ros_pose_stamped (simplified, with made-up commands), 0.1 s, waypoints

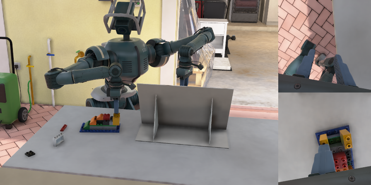R 358 -278 86, 0 0 -100, 80 -60 0, 0. L 387 139 129, -1 -1 -100, 41 -91 0, 40. Base. Camera 1723 -1111 737, -77 55 -33, 58 82 1
right_pose: {position: {x: 0.3582, y: -0.2780, z: 0.0863}, orientation: {x: 0.893, y: 0.450, z: 0.002, w: 0.001}}
right_gripper: {position: 0.0000}
left_pose: {position: {x: 0.3873, y: 0.1393, z: 0.1291}, orientation: {x: 0.978, y: 0.208, z: -0.004, w: 0.002}}
left_gripper: {position: 0.0395}
base: {forward: 0.0000, left: 0.0000, turn_left: 0.000}

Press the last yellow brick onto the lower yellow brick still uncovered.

right_pose: {position: {x: 0.3576, y: -0.2786, z: 0.0853}, orientation: {x: 0.893, y: 0.450, z: 0.002, w: -0.005}}
left_pose: {position: {x: 0.3887, y: 0.1377, z: 0.1294}, orientation: {x: 0.978, y: 0.207, z: -0.004, w: 0.002}}
left_gripper: {position: 0.0405}
base: {forward: 0.0001, left: -0.0001, turn_left: 0.000}
